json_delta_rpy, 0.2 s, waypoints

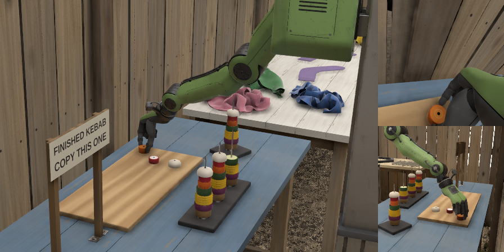R 584 -390 37, 15 15 -98, 70 -71 0, 22, tips 15 21 124, 16 73 126, 6 43 74, -10 40 66. Base. Camera -91 1356 802, 27 -90 -35, -95 -30 3

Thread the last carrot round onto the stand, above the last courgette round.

{"arm": {"position": {"x": -0.5, "y": 0.0, "z": -4.1}, "rotation": {"roll": 0.0, "pitch": 0.0, "yaw": 0.4}, "grip": 0.17, "thumb": {"thumb_x": 0.0, "thumb_y": 4.5, "thumb_z": 0.0}, "index": {"index_x": 0.0, "index_y": -5.0, "index_z": 0.0}, "middle": {"middle_x": 0.0, "middle_y": 0.6, "middle_z": -0.6}, "ring": {"ring_x": 0.0, "ring_y": -0.1, "ring_z": 0.0}}, "base": {"forward": -0.1, "left": 0.0, "turn_left": 0.0}}
